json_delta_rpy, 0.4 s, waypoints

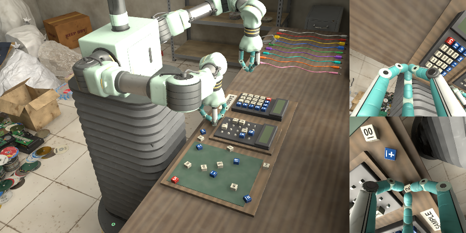R 379 29 22, 0 0 -100, -48 88 0, 17, tips 0 -17 133, 13 8 132, -14 9 133. L 425 315 122, 0 0 -100, 88 -48 -1, 0, tips 0 9 146, 7 -3 147, -6 -3 147. Base. Camera 769 -892 744, -43 70 -57, 88 47 -8

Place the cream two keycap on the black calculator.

{"right": {"position": {"x": 52.6, "y": -7.6, "z": 34.5}, "rotation": {"roll": 0.0, "pitch": 0.0, "yaw": 0.8}, "grip": 0.01, "thumb": {"thumb_x": 0.0, "thumb_y": 2.3, "thumb_z": -1.1}, "index": {"index_x": -2.7, "index_y": -0.9, "index_z": -1.7}, "middle": {"middle_x": 3.9, "middle_y": -3.2, "middle_z": -3.1}}, "left": {"position": {"x": -0.1, "y": 0.1, "z": 0.0}, "thumb": {"thumb_x": 0.0, "thumb_y": -3.4, "thumb_z": -1.7}, "index": {"index_x": -4.1, "index_y": 2.6, "index_z": -2.4}, "middle": {"middle_x": 5.2, "middle_y": 2.7, "middle_z": -2.4}}, "base": {"forward": 0.0, "left": -0.1, "turn_left": 0.0}}
